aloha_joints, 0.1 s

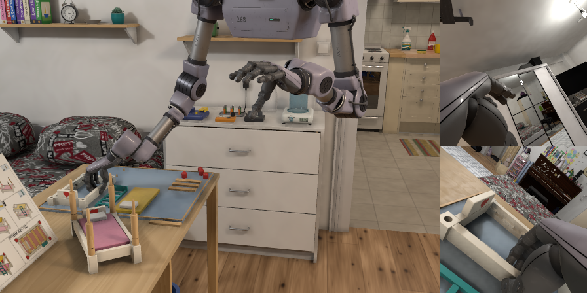R joints -6 17 53 -42 -34 97, 349 -519 27, 5 -10 -99, 50 -86 11, 16, tips 15 30 124, 22 62 125, 5 61 125, -12 59 122, -31 59 109. L joints -17 7 136 22 -26 -4, 476 232 478, 80 -27 -54, -56 -1 -83, 96, tips 15 12 123, 26 -105 124, 5 -106 125, -16 -106 122, -40 -102 103. Torso joints 659. Base. Camera 1362 860 679, -75 -60 -28, -62 78 0
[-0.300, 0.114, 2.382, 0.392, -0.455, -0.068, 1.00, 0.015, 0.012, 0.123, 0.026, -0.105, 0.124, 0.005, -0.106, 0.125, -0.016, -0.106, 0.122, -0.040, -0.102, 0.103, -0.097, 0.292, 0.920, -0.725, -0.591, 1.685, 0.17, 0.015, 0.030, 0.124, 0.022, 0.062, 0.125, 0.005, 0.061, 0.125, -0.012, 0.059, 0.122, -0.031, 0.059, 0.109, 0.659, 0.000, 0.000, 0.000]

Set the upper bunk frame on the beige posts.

[-0.300, 0.115, 2.382, 0.391, -0.456, -0.066, 1.00, 0.015, 0.012, 0.123, 0.026, -0.105, 0.124, 0.005, -0.106, 0.125, -0.016, -0.106, 0.122, -0.040, -0.102, 0.103, -0.097, 0.293, 0.920, -0.725, -0.591, 1.685, 0.02, 0.018, 0.058, 0.113, 0.021, 0.046, 0.120, 0.005, 0.052, 0.122, -0.011, 0.053, 0.120, -0.031, 0.057, 0.109, 0.659, 0.000, 0.000, 0.000]
